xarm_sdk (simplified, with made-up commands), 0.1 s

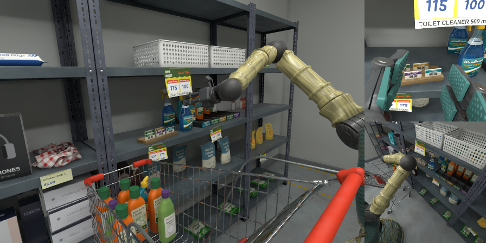R 729 -395 602, 58 -77 -25, -81 -53 -25, 54. Base. Camera 780 571 709, 0 -98 -21, -100 1 -4
arm.set_servo_cartesian([728.7, -395.1, 602.0, -134.1, -69.2, -100.8])
arm.set_gripper_position(410)
base.move(0.0, 0.0, 0.0)

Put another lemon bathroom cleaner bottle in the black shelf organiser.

arm.set_servo_cartesian([733.6, -389.2, 599.6, -134.1, -69.2, -100.8])
